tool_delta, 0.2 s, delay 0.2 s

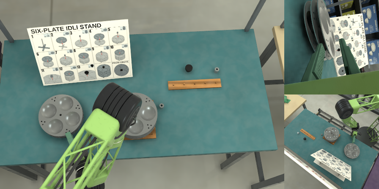R -303 1438 364, -44 5 89, -2 -100 5, 34. Base. Camera 1497, 1 93 36, 100 -1 0

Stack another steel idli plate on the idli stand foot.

R500502528500499500500 B500500500
